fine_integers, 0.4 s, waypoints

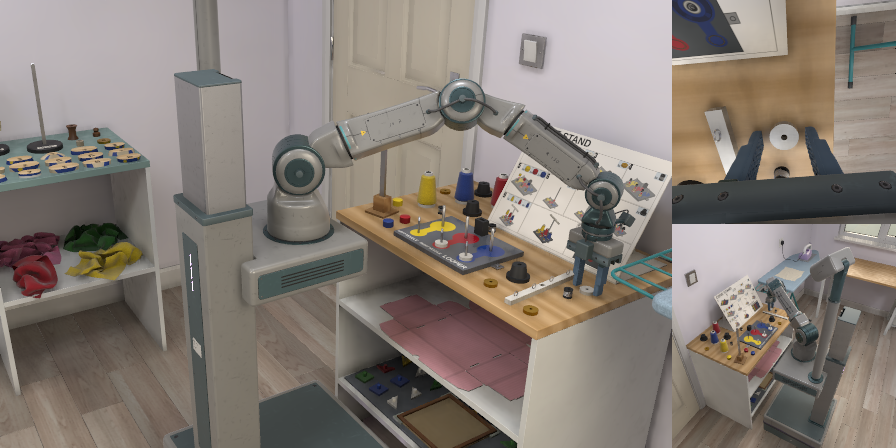R 544 -445 778, 0 1 -100, -1 -100 -1, 46. Base. Camera -706 -1329 1524, 50 77 -39, 84 -54 1
54431,-44456,77839,-31332,105,38,4550,0,0,0

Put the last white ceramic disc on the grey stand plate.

54437,-44461,77324,-31347,105,29,4551,-4,0,1
